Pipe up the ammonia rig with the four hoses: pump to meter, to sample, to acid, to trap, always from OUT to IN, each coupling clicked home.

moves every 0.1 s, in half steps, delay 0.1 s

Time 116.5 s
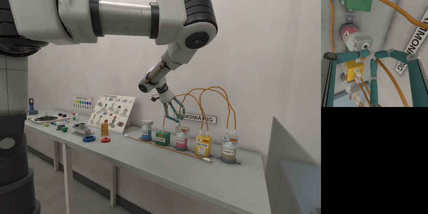C508 R529544459549579537562438549011t500482700i508503696m492503696e517459348

R496500499
R498500501
R500502500
R500504500
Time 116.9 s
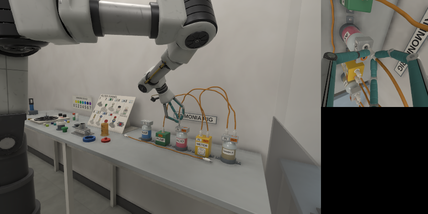C508 R529544458549579537562438549011t500482700i508503696m492503696e517459348

R498508501
R496508499
R496506499
hold
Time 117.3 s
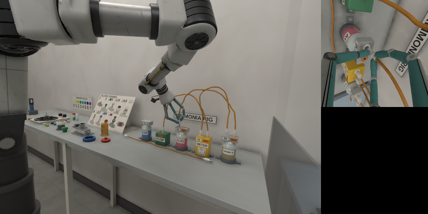C508 R529546459549579537562439549011t500482700i508503696m492503696e517460349

hold
hold
R496508499
R493516498
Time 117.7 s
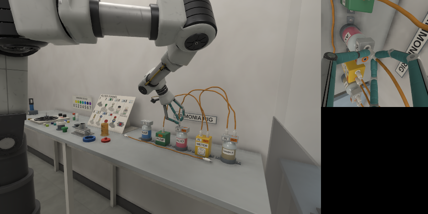C508 R529546458549579537562438549011t500482700i508504696m492504696e517460349

R493524496
R495528495
R494532493
R494532493i492494497m508494497
